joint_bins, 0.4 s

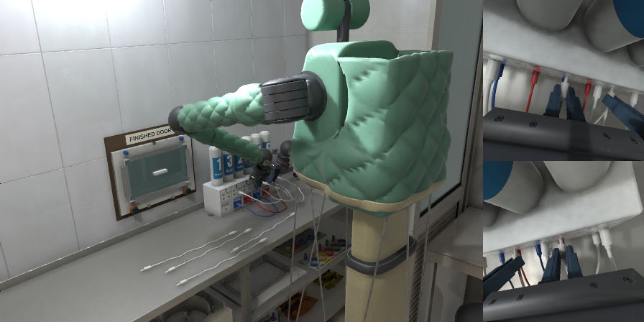R joints 64 58 -101 108 -134 42 -113, 709 -281 104, 39 23 -89, 8 -97 -21, 12. L joints 79 9 -120 96 -137 56 -62, 699 -173 105, 42 -16 -90, 8 -97 21, 12. Torso joints 924. Base. Camera -763 1078 880, 75 -59 -31, -63 -78 -4

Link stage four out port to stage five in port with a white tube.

127 124 131 120 125 124 128 0 128 128 128 120 125 126 126 1 128 128 128 128
